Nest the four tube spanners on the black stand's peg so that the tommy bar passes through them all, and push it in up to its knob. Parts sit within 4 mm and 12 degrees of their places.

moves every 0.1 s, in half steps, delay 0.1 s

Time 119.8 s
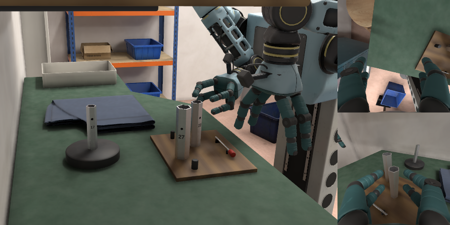C520 R526580494434525429427500568040t519471631i519528631m481528631r481472631e518508554 L549569417500600500445500584112t519566631i519434631m481434631r481566631e624526429

R475516478
R477518478t500504500i500495500m500495500r500505500
R481514481
R486510486t500504500i500495500m500495500r500505500
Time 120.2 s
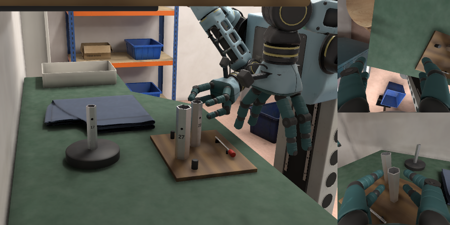C520 R523583490433524430428500569036t519473631i519526631m481526631r481474631e518511553 L549569417500600500445500584112t519566631i519434631m481434631r481566631e624526429

R491506493t500504500i500495500m500495500r500505500
Rt500504500i500495500m500495500r500505500
Rt500504500i500495500m500495500r500505500
Rt500504500i500495500m500495500r500505500
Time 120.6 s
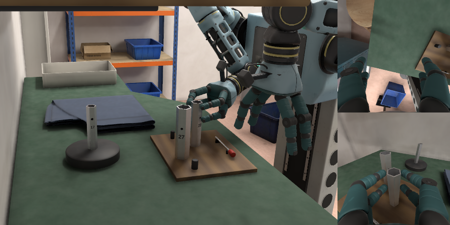C520 R521584488433524430427500569025t519478631i519520631m481521631r481479631e517511553 L549569417500600500445500584112t519566631i519434631m481434631r481566631e624526429

Rt500504500i500499500m500501500r500499500
Rt500501500i500496499m500497499r500504499
Rt500504499i500491497m500491497r500509497
Rt500507497i500485495m500486495r500514495
Rr500514495
Ri500487495
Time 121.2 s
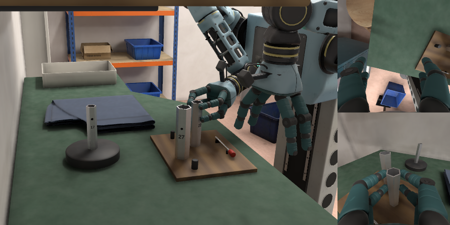C520 R521584488433524430427500569021t519481630i519518631m481518631r481481631e517511553 L549569417500600500445500584112t519566631i519434631m481434631r481566631e624526429

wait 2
R502482502
R500464502
R496448501498502500500
R486440498498504500500
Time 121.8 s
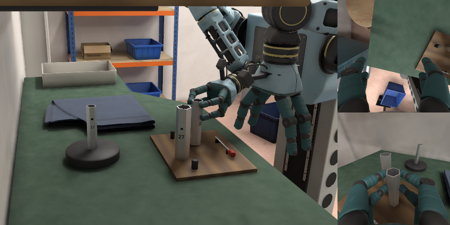C520 R521581488433524430428500569021t519481630i519518631m481518631r481481631e517508556 L549569417500600500445500584112t519566631i519434631m481434631r481566631e624526429

R459436492500508500500
R432432484500510500500
R406430478498512500500e486470567
R392430476498512500500e486476565
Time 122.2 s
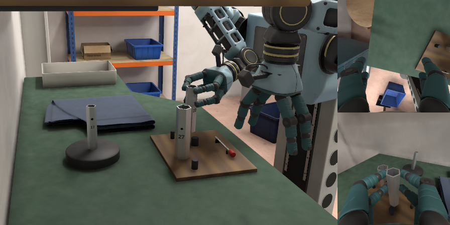C520 R514570486430525433431500572021t519480630i519518631m481518631r481481631e515503565 L549569417500600500445500584112t519566631i519434631m481434631r481566631e624526429

R385430472498512502500e487482557
R381430472500512502500e487490547
R379432472500516502500e489496531
R379434472500518500500e492500515
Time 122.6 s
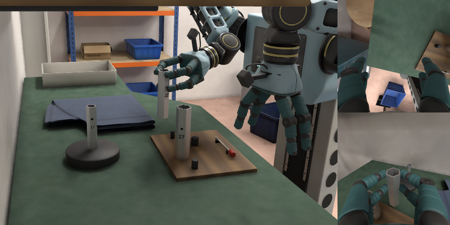C520 R494559481425524438436500577021t519480630i519518631m481518631r481481631e513501573 L549569417500600500445500584112t519566631i519434631m481434631r481566631e624526429

R377438471498524500500e495506495
R377446471498528500500e497514477
R381460470498530502500e498524457
R391476471500532502500
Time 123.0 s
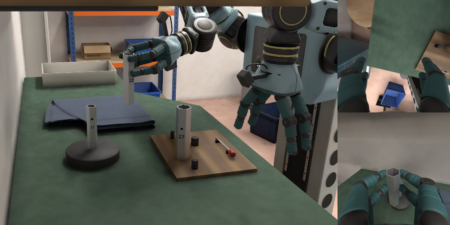C520 R474550475418524449447500585021t519480630i519518631m481518631r481481631e512503571 L549569417500600500445500584112t519566631i519434631m481434631r481566631e624526429

R409492476500530502500
R428502481500528502500
R451508487500522502500
R473510492500516500500
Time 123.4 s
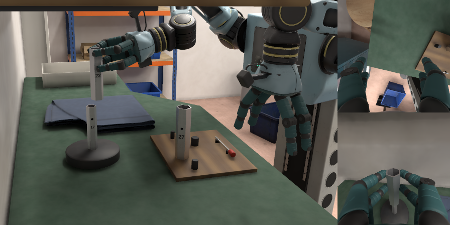C520 R458548471410524464462500593021t519480630i519518631m481518631r481481631e512508562 L549569417500600500445500584112t519566631i519434631m481434631r481566631e624526429

R488506496
R496504501
hold
hold
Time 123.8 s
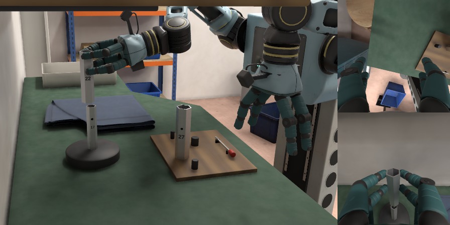C520 R456550470408524468467500595021t519480630i519518631m481518631r481481631e512510560 L549569417500600500445500584112t519566631i519434631m481434631r481566631e624526429

R502498502
hold
R505500505498500500500
R509506507
R511510508496500499500
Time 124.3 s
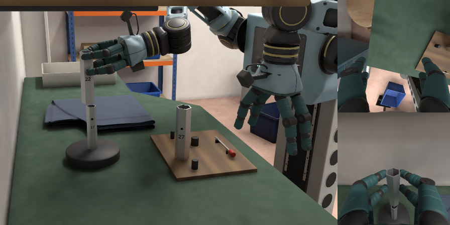C520 R456550470408524468467500595021t519480630i519518631m481518631r481481631e512510560 L549569417500600500445500584112t519566631i519434631m481434631r481566631e624526429

R509512507
R505512505
R501512504
R502510502
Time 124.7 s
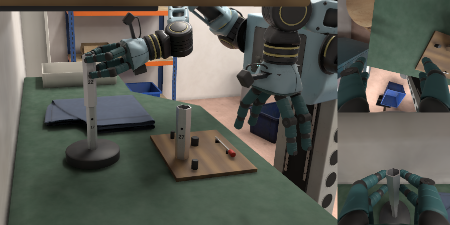C520 R457552471408524468467502594021t519480630i519518631m481518631r481481631e512510560 L549569417500600500445500584112t519566631i519434631m481434631r481566631e624526429

hold
hold
hold
hold
R501520504
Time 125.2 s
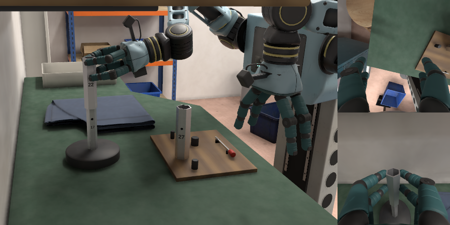C520 R457553471408524468467502594021t519480630i519518631m481518631r481481631e512511560 L549569417500600500445500584112t519566631i519434631m481434631r481566631e624526429

R501542504
R499562504e477542488
R500570502
R499576504
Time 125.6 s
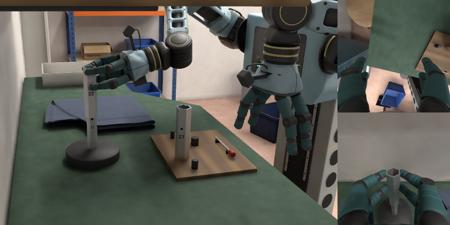C520 R457562471408524468467502595021t519480630i519518631m481518631r481481631e509516558 L549569417500600500445500584112t519566631i519434631m481434631r481566631e624526429

R501576504
R501572504
R502566502500500498500
R502552502
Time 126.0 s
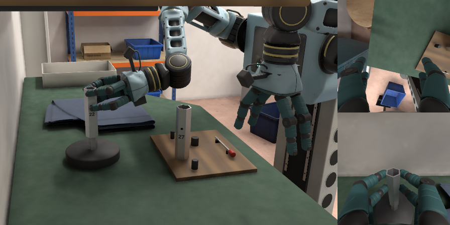C520 R457574471408524468467502594021t519480630i519518631m481518630r481481631e508522555 L549569417500600500445500584112t519566631i519434631m481434631r481566631e624526429

R501538504t500505499i500491497m500491498r500510497
R501522504500500500500t500502499i500497499m500497499r500503499
Rt500499500i500501500m500501500r500499500
R502504502t500497500i500503500m500503500r500497500
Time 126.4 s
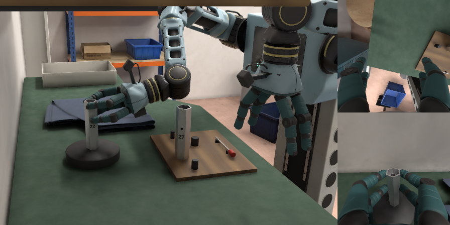C520 R457580471409525468467502595023t518480630i519519631m481519631r481480631e507525554 L549569417500600500445500584112t519566631i519434631m481434631r481566631e624526429

Rt500495500i500505500m500505500r500495500
Rt500491500i500510500m500509500r500491500
Rt500494500i500508500m500507500r500493500
Ri500505500r500496500
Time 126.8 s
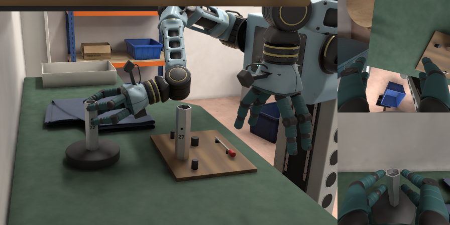C520 R457580471408525468467502595039t518472630i519527631m481527631r481473631e507526554 L549569417500600500445500584112t519566631i519434631m481434631r481566631e624526429

Rt500500501
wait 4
R519484509500498500500t500497500i500503500m500503500r500497500
R540468514500496500500
R572454519500492500500
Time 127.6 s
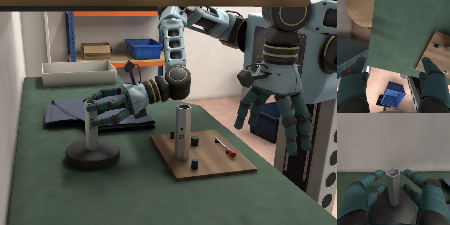C520 R459579471409525468467501594043t518470631i519530631m481529631r481470631e507523555 L549569417500600500445500584112t519566631i519434631m481434631r481566631e624526429

R593448524500490500500
R610448525500490500500e521442519
R619450526500490500500
R624452525500490500500
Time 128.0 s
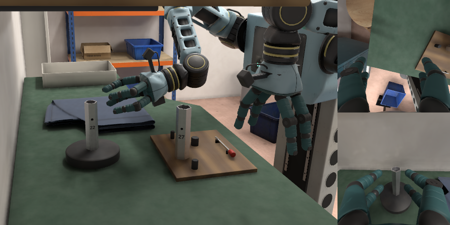C520 R474571474411525462461502592046t518469631i519531631m481531631r481469631e510514559 L549569417500600500445500584112t519566631i519434631m481434631r481566631e624526429

R626458525500486500500
R627464527502482498500
R629470528502476498500
R628486525502470498500
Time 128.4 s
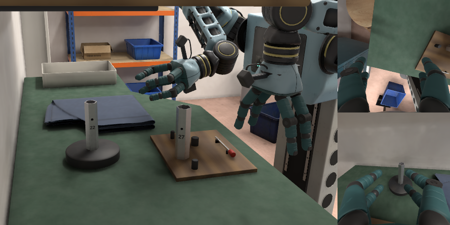C520 R495564478415525454453502588046t518469631i519531631m481531631r481469631e514507561 L549569417500600500445500584112t519566631i519434631m481434631r481566631e624526429

R623504519502464498500
R604532508504464499500e514496488
R579554498505468497500e510510473
R550564487505472497500
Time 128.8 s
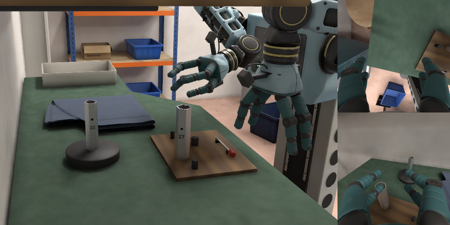C520 R514566480425527439437501578046t518469631i519531631m481531631r481469631e516506560 L549569418500600500445500584112t519566631i519434631m481434631r481566631e624526429

R527562480503478496500
R507548481502484498500
R496532483500488500500
R495518491
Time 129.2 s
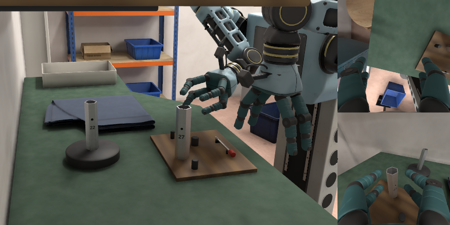C520 R518575477433529432429500570046t518469631i519531631m481531631r481469631e515509556 L549569417500600500445500584112t519566631i519434631m481434631r481566631e624526429

hold
R500502500
hold
hold
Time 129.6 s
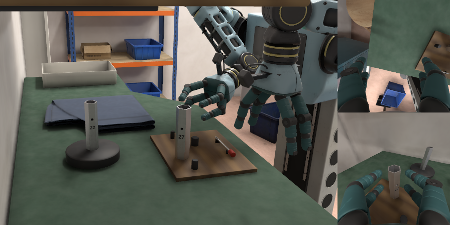C520 R518577475435529430427500568046t518469631i519531631m481531631r481469631e515510556 L549569417500600500445500584112t519566631i519434631m481434631r481566631e624526429

hold
R491506495
R480512485500502498500
R473516478
R473516476t500505500i500495500m500495500r500505500
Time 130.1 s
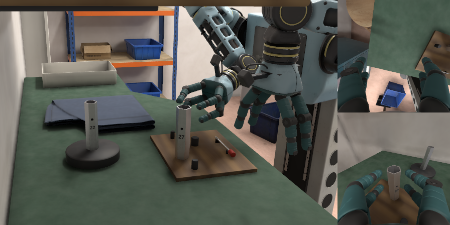C520 R515579473434529430427500569046t518469631i519531631m481531631r481469631e515512555 L549569417500600500445500584112t519566631i519434631m481434631r481566631e624526429

R479514481
R486510486t500506500i500495500m500495500r500505500
R491506493t500506500i500495500m500495500r500505500
Rt500506500i500495500m500495500r500505500
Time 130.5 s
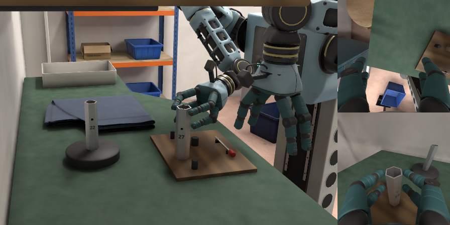C520 R512581470434529431427500569034t518475631i519526631m481526631r481474631e514514554 L549569417500600500445500584112t519566631i519434631m481434631r481566631e624526429

Rt500506500i500495500m500495500r500505500
Rt500503500i500495500m500495500r500505500
Rt500501499i500500499m500501500r500505500
Rt500504499i500497499m500497499r500503499
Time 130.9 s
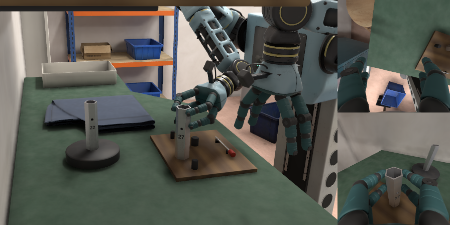C520 R512581470434529431427500569029t518478632i519523631m481523631r481478632e514514554 L549569417500600500445500584112t519566631i519434631m481434631r481566631e624526429

Rt500507498i500492498m500492498r500507498
Rt500510497i500486496m500486496r500512496
Rt500510497i500485496m500485496r500513496
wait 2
R502484502
R502468502
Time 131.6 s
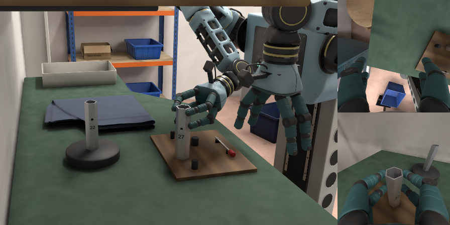C520 R512581470434530431427500569026t518480631i519522631m481522631r481479631e514514554 L549569417500600500445500584112t519566631i519434631m481434631r481566631e624526429

R497452504500498500500
R493444503500494502500e501466535
R473434504500488502500e492462555
R451426503500482500500e482462576
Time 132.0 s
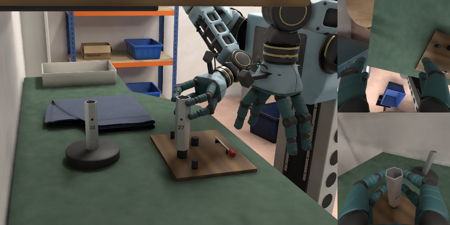C520 R511573470436529429425500567026t518480631i519522631m481522631r481479631e514509559 L549569417500600500445500584112t519566631i519434631m481434631r481566631e624526429

R427420503498478500500e471468595
R411416503498476500500
R400416503498476500500
R394418504500474500500e458514601
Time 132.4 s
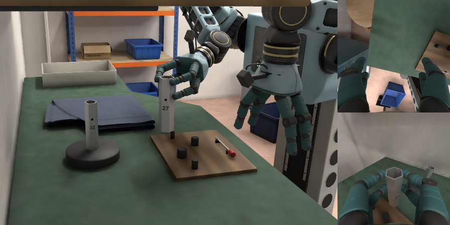C520 R497560469446530421418500557026t518480631i519522631m481522631r481480631e509504576 L549569417500600500445500584112t519566631i519434631m481434631r481566631e624526429

R392422504500474500500e451538596
R386428507498474502500e451552584
R382436506498472502500e464542563
R381444508498470502500
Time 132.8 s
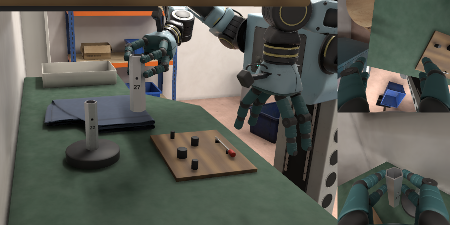C520 R479548469458530414410500544026t518480631i519522631m481522631r481480631e502510590 L549569417500600500445500584112t519566631i519434631m481434631r481566631e624526429

R387458509498470500500
R397470511496472499500
R414486509498474502500
R430496510498478502500
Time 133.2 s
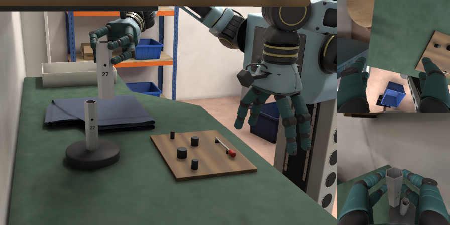C520 R462543469473530408404501528026t518480631i519522631m481522631r481480631e502509590 L549569418500600500445500584112t519566631i519434631m481434631r481566631e624526429

R454504507500482502500
R473506506500488500500
R489504504
hold
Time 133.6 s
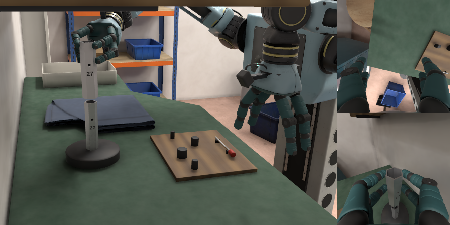C520 R456544470481530406402500520026t518480631i519522631m481522631r481480631e502509587 L549569417500600500445500584112t519566631i519434631m481434631r481566631e624526429

hold
R502498502498500502500
hold
hold
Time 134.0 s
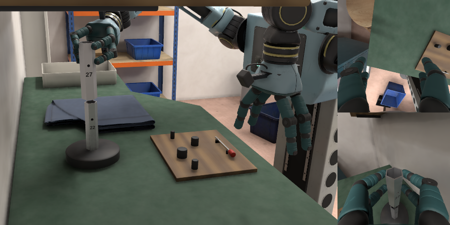C520 R456545470481529406402500520026t518480631i519522631m481522631r481480631e501510588 L549569417500600500445500584112t519566631i519434631m481434631r481566631e624526429

R501498504500500500500
hold
hold
hold
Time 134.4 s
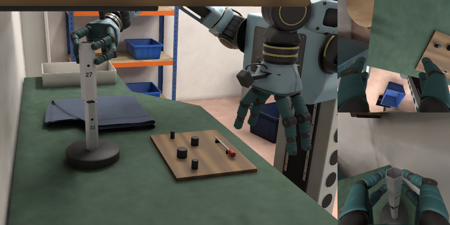C520 R456545470481529406402500520026t518480631i519522631m481522631r481480631e501510588 L549569417500600500445500584112t519566631i519434631m481434631r481566631e624526429

R503504509500498500500
R504508515
R504512515502498502500
R504512511
R503512507
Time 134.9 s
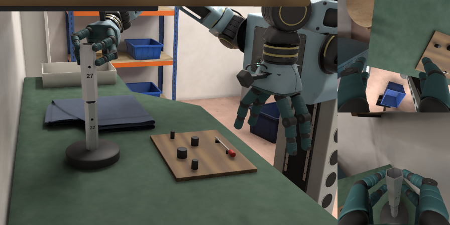C520 R456546471482530406402500519026t518480631i519522631m481522631r481480631e501511589 L549569418500600500445500584112t519566631i519434631m481434631r481566631e624526429

R501510504
R502508502
R502504502
hold
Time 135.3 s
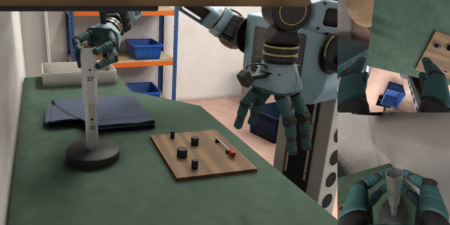C520 R456548472482530406402499519026t519480631i519522631m481522631r481479631e500512590 L549569418500600500445500584112t519566631i519434631m481434631r481566631e624526429

hold
R500492502
R500484500
R501478494
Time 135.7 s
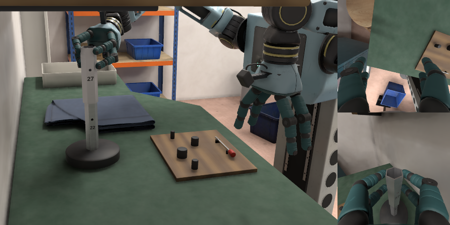C520 R456547472482530406402499519026t519480631i519522631m481522631r481480631e500511590 L549569417500600500445500584112t519566631i519434631m481434631r481566631e624526429

R501478490
R501484492
hold
hold
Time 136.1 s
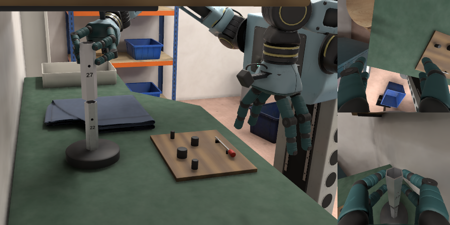C520 R456545470482530406402499519026t519480631i519522631m481522631r481480631e502509587 L549569417500600500445500584112t519566631i519434631m481434631r481566631e624526429

hold
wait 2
R503502509
R504508515
R502512514
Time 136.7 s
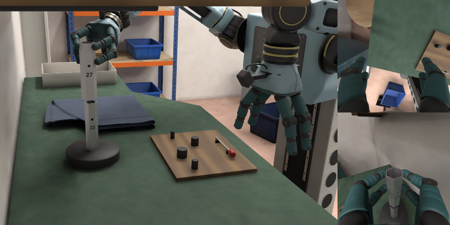C520 R456545470482530406402499519026t519480631i519522631m481522631r481480631e501510588 L549569417500600500445500584112t519566631i519434631m481434631r481566631e624526429

R502514510
R501514506t500508498m500485495
R501512504
hold
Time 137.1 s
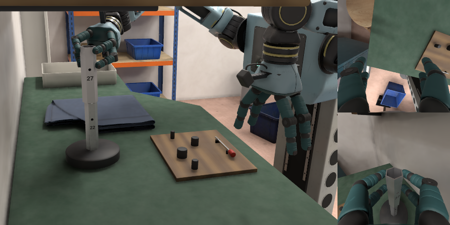C520 R456548471482530406402499519026t519480631i519522631m481522631r481479631e500512590 L549569417500600500445500584112t519566631i519434631m481434631r481566631e624526429

hold
hold
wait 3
R502522502
R502546502
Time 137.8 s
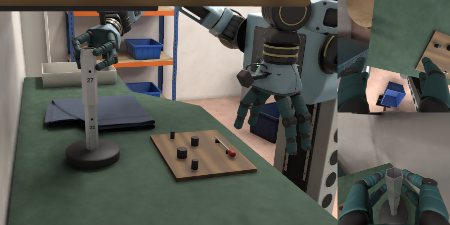C520 R456548471482530406402499519026t519480631i519522631m481522631r481479631e500513590 L549569417500600500445500584112t519566631i519434631m481434631r481566631e624526429

R502568502
R501578504
R501580504
R501580504
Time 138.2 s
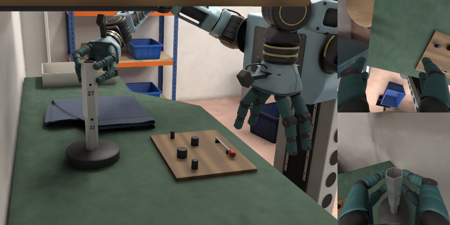C520 R456559471482530406402499519026t519480631i519522631m481522631r481479631e495523591 L549569417500600500445500584112t519566631i519434631m481434631r481566631e624526429

R501578504
R499574504
R499560504
R501544504t500507499i500489497m500489497r500510497
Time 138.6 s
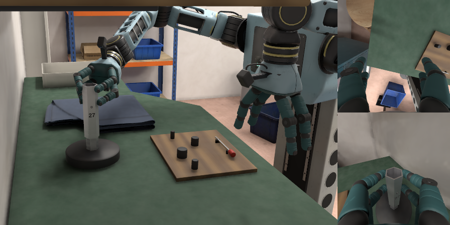C520 R456572471482530406402499519026t519480631i519522631m481522631r481479631e491534592 L549569417500600500445500584112t519566631i519434631m481434631r481566631e624526429

R501526504t500502499i500496499m500496499r500504499
R502512502t500499500i500501500m500501500r500499500
R502504502t500497500i500503500m500503500r500497500
Rt500495500i500505500m500505500r500495500
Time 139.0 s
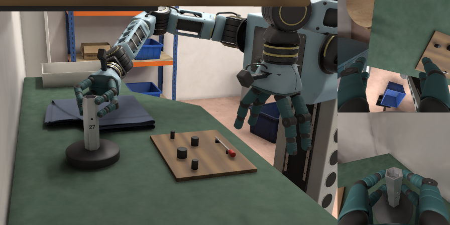C520 R456577471482530406402499519029t519478632i519523631m481523631r481477631e491538592 L549569418500600500445500584112t519566631i519434631m481434631r481566631e624526429

Rt500489500i500510500m500510500r500490500
Rt500492500i500507500m500507500r500492500
Ri500504500r500495500
hold
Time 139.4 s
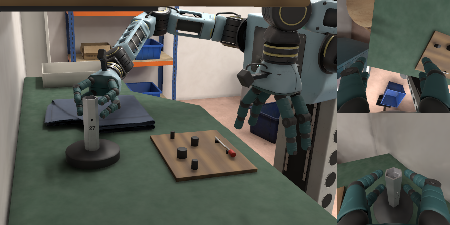C520 R456577471482530406402499519046t519469632i519531631m481531631r481469631e491538592 L549569418500600500445500584112t519566631i519434631m481434631r481566631e624526429

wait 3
R507492523 L501500506500492500500t500488500i500512500m500512500r500488500
R511486546500504498500 L500502512500482500500
R515478573502508498500 L499504520500472500500t500489500i500511500m500511500r500489500
R517476590504510499500 L497508530500468500500t500489499i500510499m500510499r500489499
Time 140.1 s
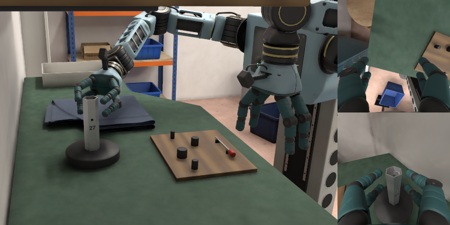C520 R457576475481530407402499520047t519468632i519531631m481531631r481469631e491537599 L549570418500600500441500580095t519555631i519444632m481444632r481556631e624526429

R520478598504512499500 L497510536500466500500t500489500i500511500m500511500r500489500
R521478600505512497500 L498514540500466500500t500489500i500511500m500511500r500489500
R523480603507514497500e532486594 L497514544500464500500t500488500i500512500m500512500r500488500
R525480603509516497500e537496593 L495516548500464500500t500488500i500511500m500511500r500489500
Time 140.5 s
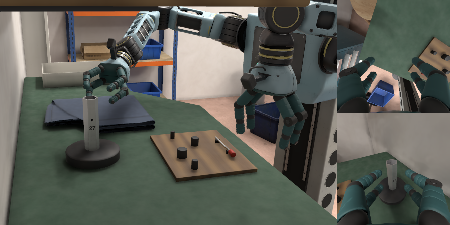C520 R459572491475532409404500527047t519468632i519531631m481531631r481469631e495534615 L548572424500600500426500567070t519542631i519456631m481456631r481544631e624527429

R531482600511520496500e541506593 L494516552500464500500t500488500i500511500m500511500r500489500
R538482599511524496500e545512590 L494516556500466500500t500488500i500512500m500512500r500488500
R541482593511526494500 L495518560500466502500t500489500i500512500m500512500r500488500
R537484587511526494500 L495518562500466502500t500495500i500512500m500512500r500488500
